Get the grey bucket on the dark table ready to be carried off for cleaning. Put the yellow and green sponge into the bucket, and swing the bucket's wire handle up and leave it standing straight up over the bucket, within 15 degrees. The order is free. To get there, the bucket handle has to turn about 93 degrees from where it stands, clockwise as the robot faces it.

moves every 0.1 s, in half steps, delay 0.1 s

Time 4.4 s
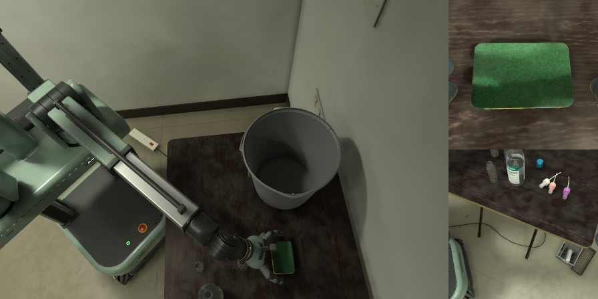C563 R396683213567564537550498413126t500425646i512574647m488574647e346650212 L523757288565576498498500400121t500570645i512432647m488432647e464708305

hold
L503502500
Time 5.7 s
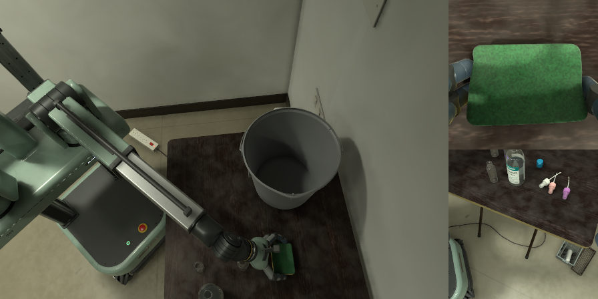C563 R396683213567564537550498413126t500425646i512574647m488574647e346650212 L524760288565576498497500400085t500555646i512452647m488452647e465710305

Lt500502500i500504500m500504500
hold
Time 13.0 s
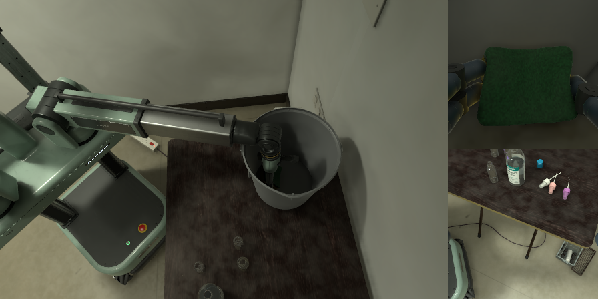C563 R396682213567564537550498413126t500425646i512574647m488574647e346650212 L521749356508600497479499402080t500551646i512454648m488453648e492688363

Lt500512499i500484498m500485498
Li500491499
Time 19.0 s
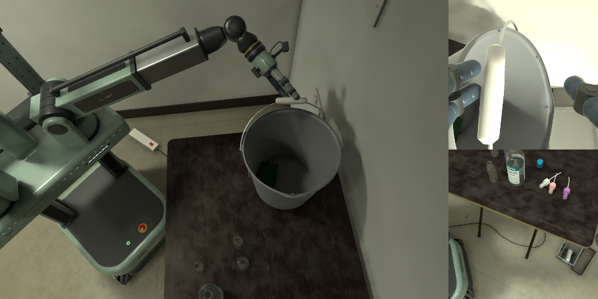C563 R396682213567564537550497413126t500425646i512574647m488574647e346650212 L534677383563546437496421438072t500545645i512456647m488455647e472654415

L494432425534500498500
L495440419534500498500
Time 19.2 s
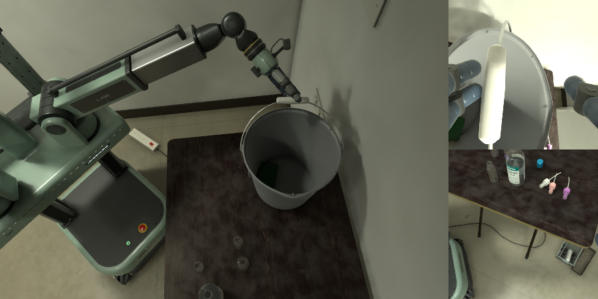C563 R396682213567564537550497413126t500425646i512574647m488574647e346650212 L534672379563550441495426433072t500545645i512456647m488456647e472650411

L493450415534500498500
L493458415533500496500
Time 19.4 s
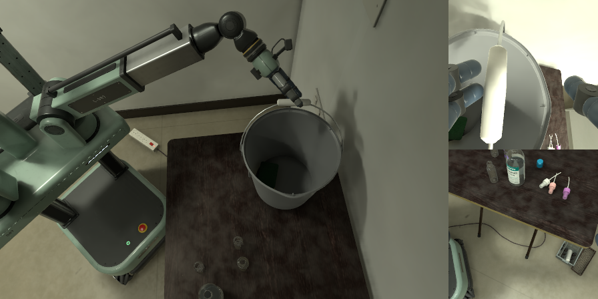C563 R396682213567564537550497413126t500425646i512574647m488574647e346650212 L533667371564556447495435424072t500545645i512456647m488457647e471640399

L493466418530500496500
L494474425527500496500
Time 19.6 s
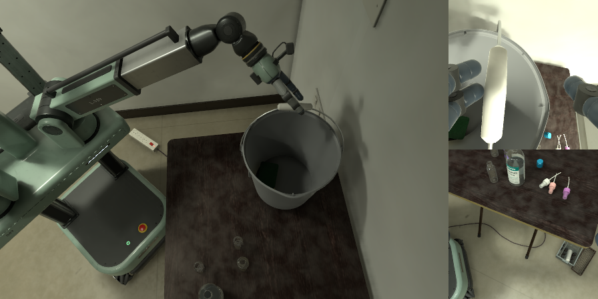C563 R396682213567564537550497413126t500425646i512574647m488574647e346650212 L533664366564560452494441420072t500545645i512456647m488457647e471638395

L494482433523500498500m500500499
L496490443521500499500m500499500
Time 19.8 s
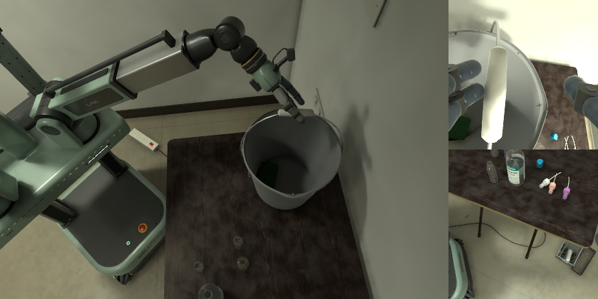C563 R396682213567564537550497413126t500425646i512574647m488574647e346650212 L533662358565563458494449414071t500545645i512456647m488457647e470633384

L495494455516500499500
L496496465513500499500
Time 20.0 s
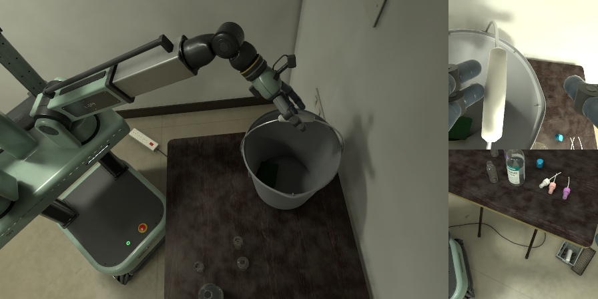C563 R396682213567564537550497413126t500425646i512574647m488574647e346650212 L532661354565566461494454411072t500545645i512456647m488457647e470632379

L498496477
hold
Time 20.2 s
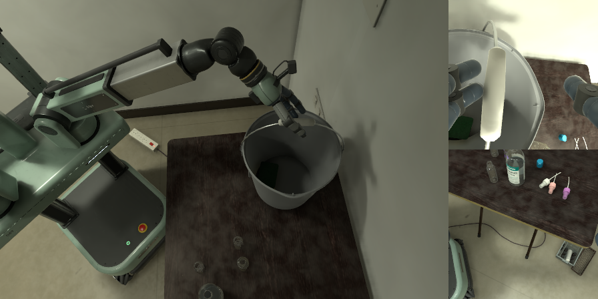C563 R396682213567564537550497413126t500425646i512574647m488574647e346650212 L532661351565567464494457410072t500545645i512456647m488456647e470631376

L499498496
hold
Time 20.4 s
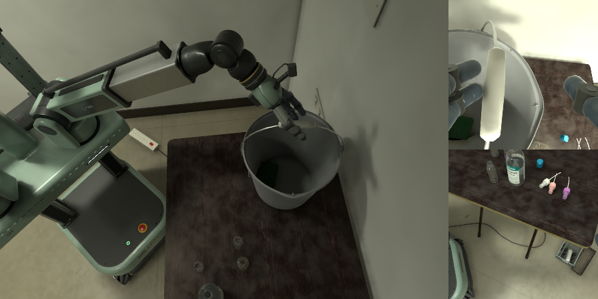C563 R396682213567564537550498413126t500425646i512574647m488574647e346650212 L532661350565567464494458410072t500545645i512456647m488456647e470631375

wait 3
L501500501
hold
hold
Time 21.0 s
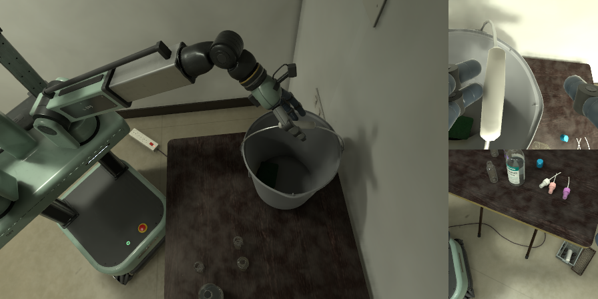C563 R396682213567564537550498413126t500425646i512574647m488574647e346650212 L532661350565567464493458410072t500545645i512456647m488456647e470631375

hold
hold
L490488513t500512500i500488500m500488500
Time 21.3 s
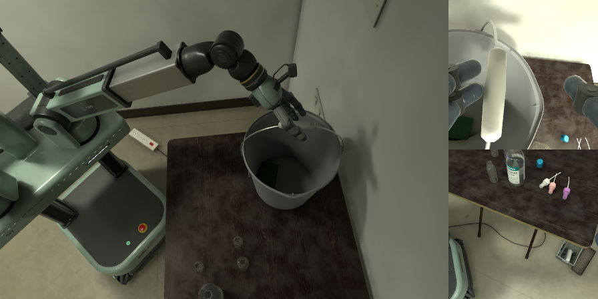C563 R396682213567564537550498413126t500425646i512574647m488574647e346650212 L532661350565567464494458410072t500545645i512456647m488456647e470631375

L478476524t500518500i500481500m500481500
L464458537t500517500
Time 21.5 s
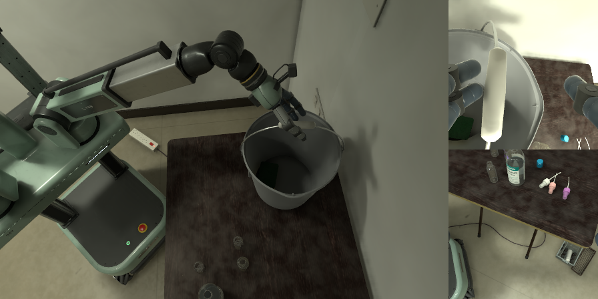C563 R396683213567564537550498413126t500425646i512574647m488574647e346650212 L531660351565567464494458410082t500550646i512451647m488451647e469630377

L452442543
L445428544t500504500
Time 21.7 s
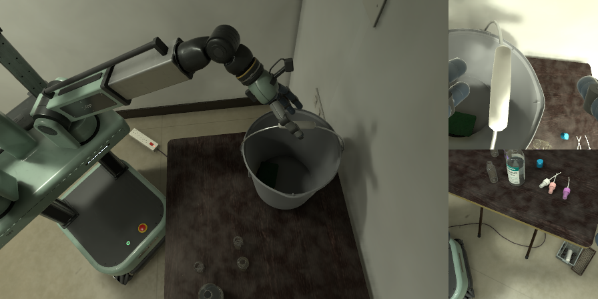C563 R396682213567564537550498413126t500425646i512574647m488574647e346650212 L528657354565567464494458410106t500562646i512439647m488439647e466627379

L440420544
L440420541
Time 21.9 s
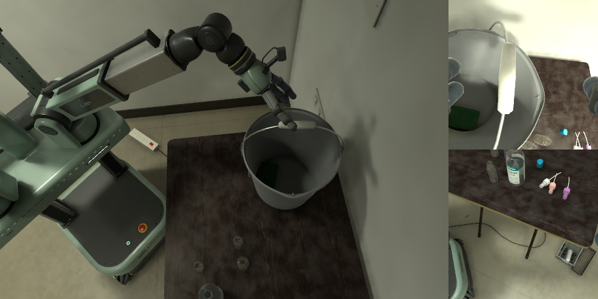C563 R396682213567564537550498413126t500425646i512574647m488574647e346650212 L524651357565567464493458410109t500564646i512438647m488437647e462622382

L443422541
L450434534
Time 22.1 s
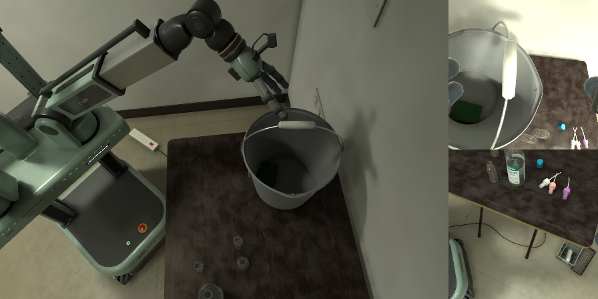C563 R396682213567564537550498413126t500425646i512574647m488574647e346650212 L519645361565567464494458410110t500564646i512438647m488437647e457617385

L460446527
L474466516
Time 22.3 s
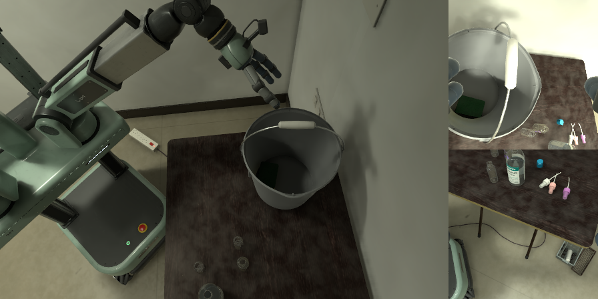C563 R396682213567564537550498413126t500425646i512574647m488574647e346650212 L515639364565567464493458410110t500564646i512438647m488437647e454613387

hold
hold
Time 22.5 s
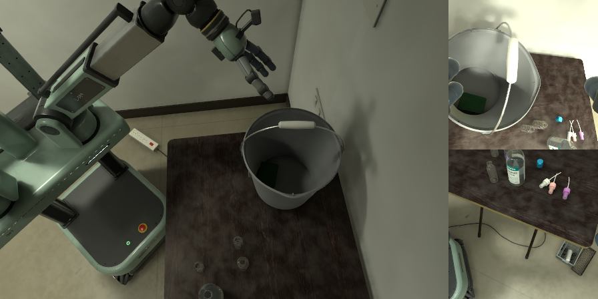C563 R396682213567564537550498413126t500425646i512574647m488574647e346650212 L513637365565567464493458410110t500564646i512438647m488437647e453611388

hold
hold
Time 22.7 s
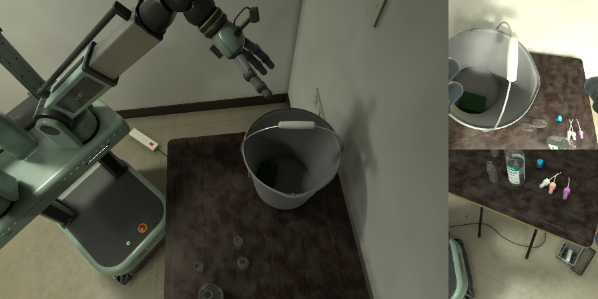C563 R396682213567564537550498413126t500425646i512574647m488574647e346650212 L512636365565567464493458410110t500564646i512438647m488437647e453611388

hold
hold
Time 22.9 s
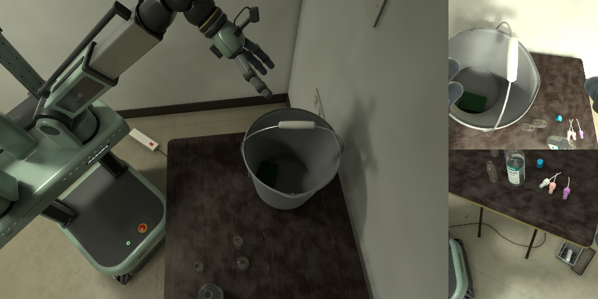C563 R396682213567564537550497413126t500425646i512574647m488574647e346650212 L512636365565567464494458410110t500564646i512438647m488437647e453611388

hold
hold
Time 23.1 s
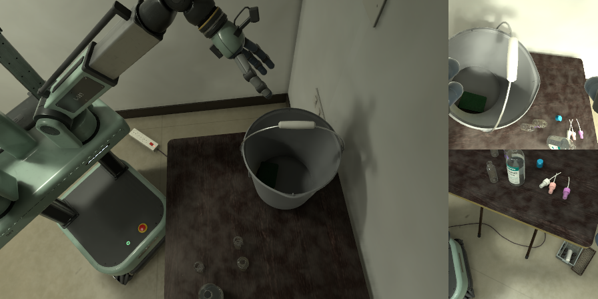C563 R396682213567564537550497413126t500425646i512574647m488574647e346650212 L512636365565567464493458410110t500564646i512438647m488437647e453611388

hold
hold
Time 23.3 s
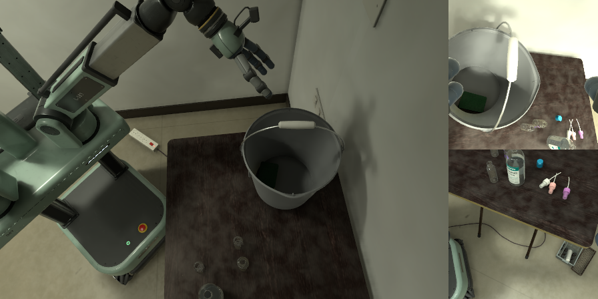C563 R396682213567564537550497413126t500425646i512574647m488574647e346650212 L512636365565567464494458410110t500564646i512438647m488437647e453611388

done
